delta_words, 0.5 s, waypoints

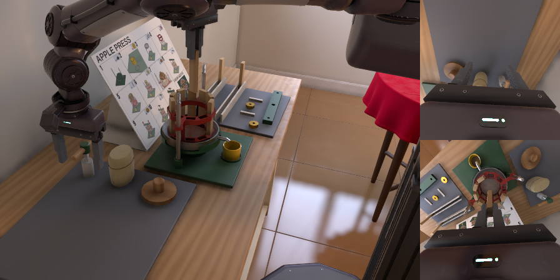R -22 362 947, 1 100 0, -71 0 -71, 11. L -251 510 683, 0 100 0, -97 0 24, 74. Base. Camera 663, 3 55 84, 100 -5 0

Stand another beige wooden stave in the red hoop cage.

R left 36 down 37 near 41 ccw 9 close 3 B500500500
